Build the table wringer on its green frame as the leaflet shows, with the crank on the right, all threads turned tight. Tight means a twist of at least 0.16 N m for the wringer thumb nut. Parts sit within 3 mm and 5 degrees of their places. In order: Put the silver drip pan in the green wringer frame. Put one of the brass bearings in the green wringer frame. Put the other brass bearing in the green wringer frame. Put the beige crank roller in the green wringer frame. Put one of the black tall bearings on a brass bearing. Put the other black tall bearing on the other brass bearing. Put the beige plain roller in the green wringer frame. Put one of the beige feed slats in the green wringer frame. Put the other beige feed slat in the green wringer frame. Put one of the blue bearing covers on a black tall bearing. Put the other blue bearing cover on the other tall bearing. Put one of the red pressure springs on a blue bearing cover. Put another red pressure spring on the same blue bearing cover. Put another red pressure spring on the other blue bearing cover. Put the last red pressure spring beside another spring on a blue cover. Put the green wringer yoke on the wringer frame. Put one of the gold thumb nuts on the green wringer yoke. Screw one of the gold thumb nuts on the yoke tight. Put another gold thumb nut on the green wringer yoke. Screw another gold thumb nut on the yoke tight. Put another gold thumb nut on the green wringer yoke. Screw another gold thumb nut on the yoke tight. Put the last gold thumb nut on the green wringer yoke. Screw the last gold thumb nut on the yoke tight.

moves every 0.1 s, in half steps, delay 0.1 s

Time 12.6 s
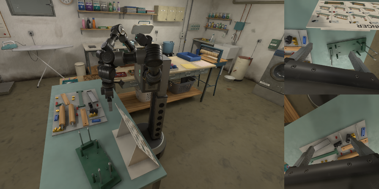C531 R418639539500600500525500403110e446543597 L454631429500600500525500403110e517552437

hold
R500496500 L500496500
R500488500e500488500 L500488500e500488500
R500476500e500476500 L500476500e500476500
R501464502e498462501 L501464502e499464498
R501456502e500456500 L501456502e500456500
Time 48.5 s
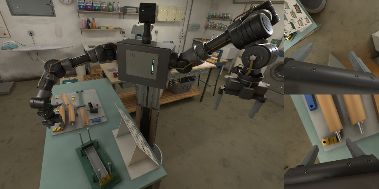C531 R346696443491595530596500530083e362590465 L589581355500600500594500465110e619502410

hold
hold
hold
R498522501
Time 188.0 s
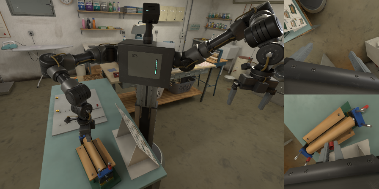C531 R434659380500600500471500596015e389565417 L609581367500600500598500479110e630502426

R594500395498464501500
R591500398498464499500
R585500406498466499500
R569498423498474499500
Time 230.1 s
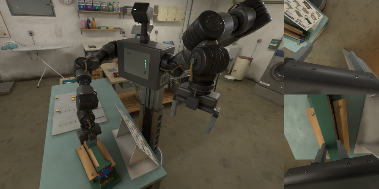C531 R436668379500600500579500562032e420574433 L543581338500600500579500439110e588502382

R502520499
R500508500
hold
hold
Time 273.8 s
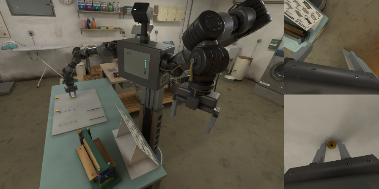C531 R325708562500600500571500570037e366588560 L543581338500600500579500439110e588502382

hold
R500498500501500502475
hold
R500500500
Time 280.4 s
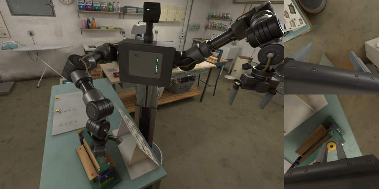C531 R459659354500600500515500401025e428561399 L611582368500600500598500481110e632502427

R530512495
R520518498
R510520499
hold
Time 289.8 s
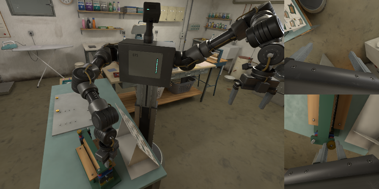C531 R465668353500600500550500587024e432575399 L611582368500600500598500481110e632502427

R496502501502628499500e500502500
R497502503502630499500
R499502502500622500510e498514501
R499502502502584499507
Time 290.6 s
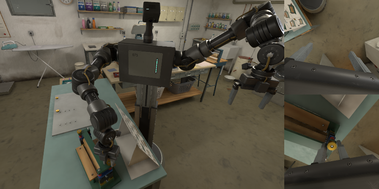C531 R465668353500600500598500480031e432577399 L611581368500600500598500480110e632502427

R500500500500370500500e509466495
R498498501500370500500
R499498502500368500500
R500500500500370500500
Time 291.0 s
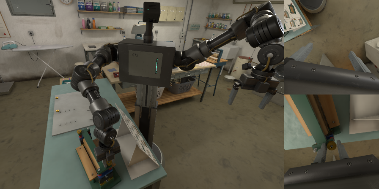C531 R465668353500600500579500561031e434571398 L611582368500600500598500481110e632502427

R500500500500370500500
R500500500500370500500e506486500
R500498500500372500500e501494498
R500500500499370498500e496500499
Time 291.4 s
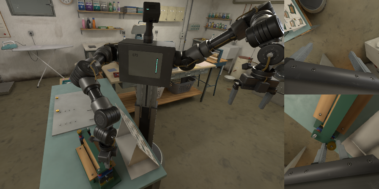C531 R465668354499600500503500600031e436567398 L611581368500600500598500481110e632502427

R498500501500370500500e500498500
R498500501500372500500e500500500
R500500500500370500500e500504500
R500498500500370500500e498502499
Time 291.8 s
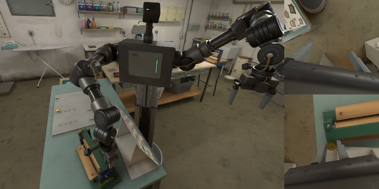C531 R465668354499600500425500566031e435567398 L611582368500600500598500481110e632502427

R500500500500370500500
R500500500500370500500e504494499
R500498500499370498500e496498499
R500500500499370498500e494504500
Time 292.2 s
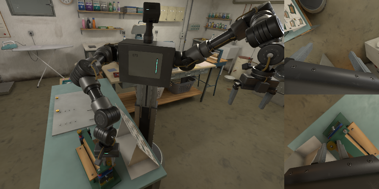C531 R465668353499600500400499495031e436566398 L611582368500600500598500481110e632502427

R498500501500370500500e498504499
R500500500500370500500e501502498
R501500502500370500500e499500498
R500500500500372500500e502498499
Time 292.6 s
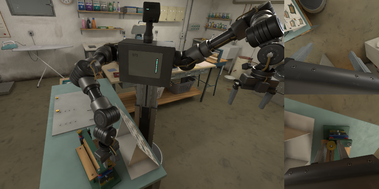C531 R465668353500600500441500419031e435566398 L611581368500600500598500481110e632502427

R500500500500370500500e504496499
R500500500500370500500
R501500502500376500479
R501498502500418500500
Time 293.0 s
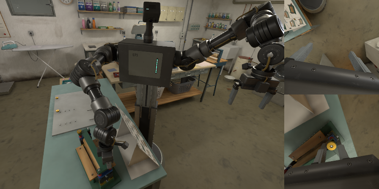C531 R465668353500600500535500406031e436565398 L611581368500600500598500481110e632502427

R500500500500464500500
hold
R498500501
hold
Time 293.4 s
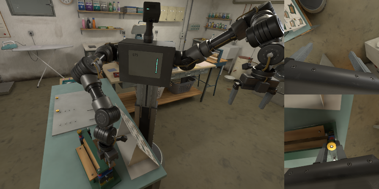C531 R465668354500600500567500425025e438562398 L611581368500600500598500481110e632502427

hold
R498500501500500500500
hold
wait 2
R498500501500548500500
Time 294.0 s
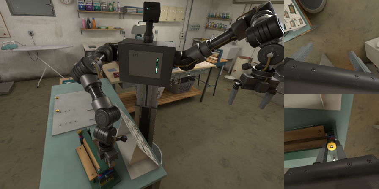C531 R465668354500600500566500425025e438562398 L611582368500600500598500481110e632502427

R498500501500596500500
R498500501500626500500
R498500501500628500500
R498500501500630500500
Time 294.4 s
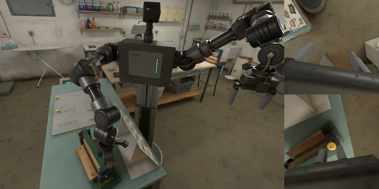C531 R465668354500600500521500402025e436566398 L611582368500600500598500481110e632502427

R498500501500628500500
R498500501500630500500
R498500501500630500500
R498500501500630500500
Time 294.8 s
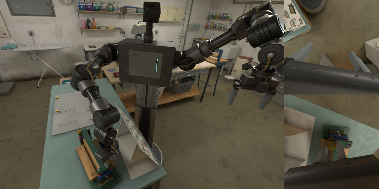C531 R465668353500600500448500415025e433572399 L611582368500600500598500481110e632502427

R498500501500630500500e496516501
R498500501500628500500e498504501
R498500501500628500500e501498498
R498500501500628500500e501500498
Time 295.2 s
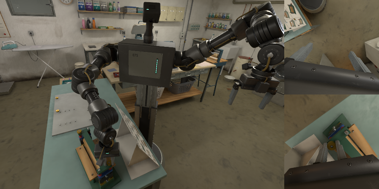C531 R465668353500600500400500497025e432576399 L611582368500600500598500481110e632502427

R498500501500628500500e501502498
R498500501500630500500e500496500
R500500500500628500500e502498499
R500500500500628500500e502502499
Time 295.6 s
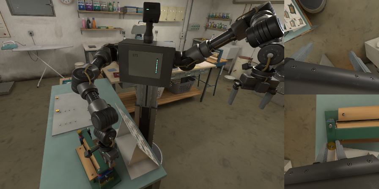C531 R465668353500600500433500575025e432576399 L611581368500600500598500481110e632502427

R500500500500628500500e502502499
R500500500500630500500e502498499
R500500500500628500500e503498497
R500500500500630500500e500502500
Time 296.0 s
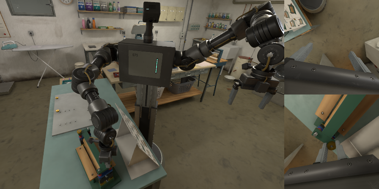C531 R465668354500600500504500600025e432576399 L611581368500600500598500480110e632502427

R500500500500628500500e500504500
R500500500500628500500e499502502
R500500500500630500500e502498499
R500500500500630500500e499502502
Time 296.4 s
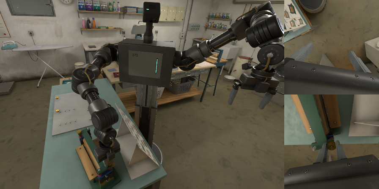C531 R465668354500600500585500553025e432576399 L611581368500600500598500481110e632502427

R500500500500620500510
R500500500500580500506
R498500499500528500500
R500500500500460500500
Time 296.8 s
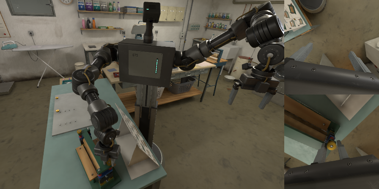C531 R465668353500600500598500483032e432578399 L611582368500600500598500481110e632502427

R500500500500406500500e505476496
R502500501500376500500
R501500502500370500500
R498498501500368500500
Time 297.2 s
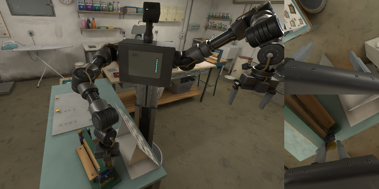C531 R465668353500600500599500516031e433575399 L611581368500600500598500481110e632502427

R498498501502370499500e512466498
R498500501502370499500
R501500502500370500500
R500500500500368500500e506486498
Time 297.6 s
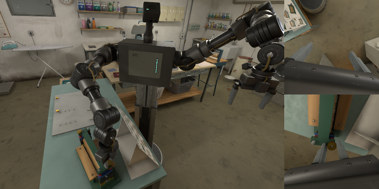C531 R465668353500600500540500592031e435569398 L611581368500600500598500481110e632502427

R500498500500368500500e500492500 Le498500501
R500500500500370500500e500502500
R499496498499370498500e500494500
R499504502500370500500e498504501
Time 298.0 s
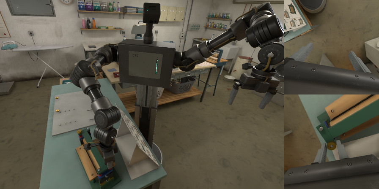C531 R465668353499600500453500588031e436566398 L611581368500600500598500481110e631502428

R500500500500370500500e496500501
R500500500500370500500e498500501 Le499500502
R500498500500370500500e500500500
R500496500499370498500e496498501
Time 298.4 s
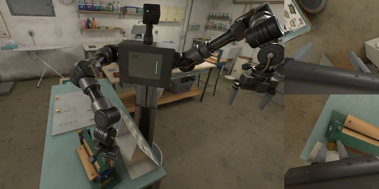C531 R465669354499600500402499520031e436567398 L611582368500600500598500481110e631503428

R499504502500368500500e499502498
R498502501500368500500e501498498
R500500500500368500500e502498499
R500498500499368498500e496500499
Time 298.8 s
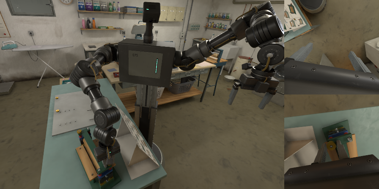C531 R465668354500600500423500436031e436566398 L611582368500600500598500481110e631502427

R500500500499368498500e498502501 Le500502500
R500500500500370500500e502500501
R501502502500376500479
R500496500500418500500
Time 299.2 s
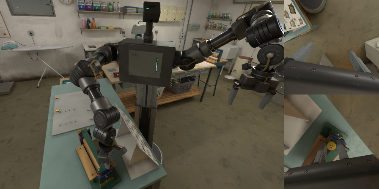C531 R465669354500600500501500400031e435567398 L611582368500600500598500481110e632502427

R498500501500464500500
R498500501500492500500
hold
hold
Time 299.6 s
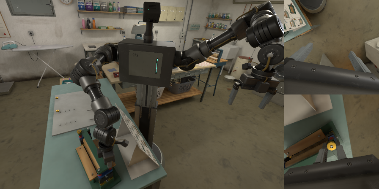C531 R465668353500600500537500407025e436565398 L611581368500600500598500481110e632502427

hold
hold
R500500500500550500500
R500500500500600500500
R500500500500628500500
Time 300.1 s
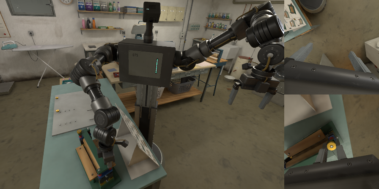C531 R465668353500600500536500407025e436565398 L611582368500600500598500481110e632502427

R500500500500630500500
R498500501500632500500
R498500501500632500500
R498500501500630500500
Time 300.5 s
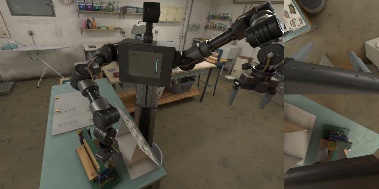C531 R465668354500600500444500417025e433572399 L611581368500600500598500481110e632502427

R498500501500632500500e496522501
R498500501500632500500e500510500
R498500501500630500500e500504500
R498500501500630500500e503502497
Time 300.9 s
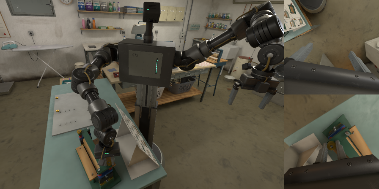C531 R465668354500600499400500491025e432576399 L611581368500600500598500481110e632502427

R498500501502630499500e505500496
R498500501502630499500e504498499
R498500501500632500500e500496500
R498500501500632500500e498498501
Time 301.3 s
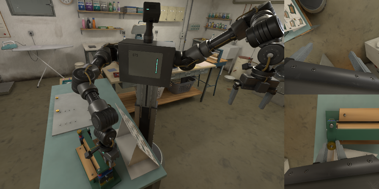C531 R465668354500600500430500571025e432576399 L611582368500600500598500481110e632502427

R498500501500632500500e501500498
R498500501500632500500e501502498
R498500501500630500500e501502498
R498500501500630500500e501504498
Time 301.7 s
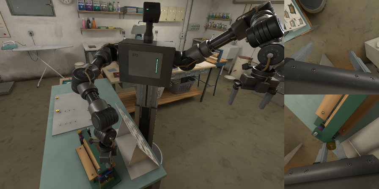C531 R465668354500600500512500599025e432576399 L611582368500600500598500481110e632502427

R498500501500630500500e501502498
R498500501500632500500e500498500
R498500501500632500500e500498500
R498500501502632499500e502504499
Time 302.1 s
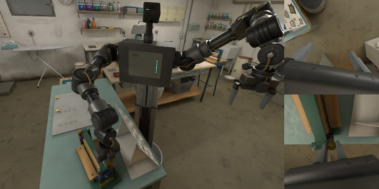C531 R465668353500600500584500554025e432576399 L611581368500600500598500481110e631502427

R498500501502622499510
R498500501500584500506
R498500501500530500500
R498500501500460500500
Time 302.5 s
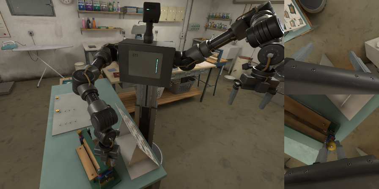C531 R465668354500600500598500478026e432578399 L611582368500600500598500481110e631502427

R502500499500406500500
R502498501500374500500e508468493
R502498501500368500500
R500498500500368500500
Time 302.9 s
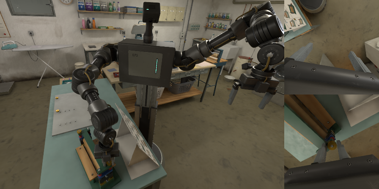C531 R465669353500600500597500526031e433575399 L611581368500600500598500481110e631502427

R500500500500370500500
R498500501500368500500e512464498
R499500502500370500500
R500498500500370500500e506484498
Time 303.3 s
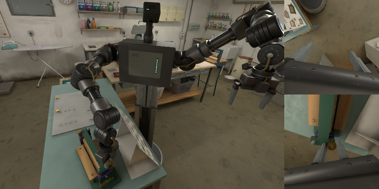C531 R465669353500600500539500592031e435569398 L611582368500600500598500481110e632502427

R500498500500370500500e499498498
R500500500500368500500e498504499
R498500501500370500500e500498500
R500502500500368500500e501502498
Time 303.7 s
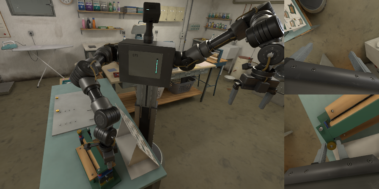C531 R465668353500600500454500589031e435567398 L611581368500600500598500481110e631502428

R500500500500368500500e499504498
R501500502500370500500e498502501
R500500500500370500500e500502500
R500500500500368500500e502498499
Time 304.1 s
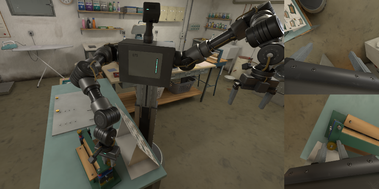C531 R465668354500600500402500520031e435567398 L611581368500600500598500481110e631502427

R500500500500368500500e500502500
R498498501500370500500e498498501
R498500501500368500500e499498498
R500500500499370498500e498496501
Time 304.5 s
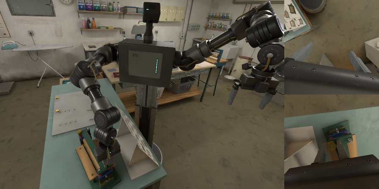C531 R465668353500600500416500445031e435567398 L611582368500600500598500481110e631502427

R500500500499370498500e496500499
R500498500500370500500e499502498
R500500500500376500479
R500500500500418500500
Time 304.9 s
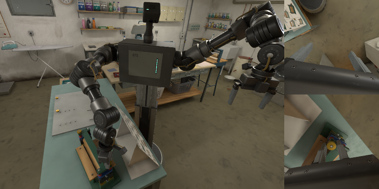C531 R465668353500600500490500401031e435567398 L611582368500600500598500481110e631502427

R500500500500462500500
hold
hold
hold
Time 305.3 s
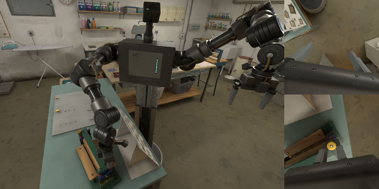C531 R465669353500600500538500407025e436565398 L611582368500600500598500480110e632502427

hold
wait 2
R501498502500550500500
R501500502500600500500
R500500500500628500500
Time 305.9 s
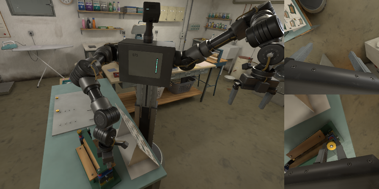C531 R465669353500600500519500402025e436566398 L611582368500600500598500481110e632502427

R500500500500632500500
R500500500500634500500
R500500500500632500500
R500500500500632500500
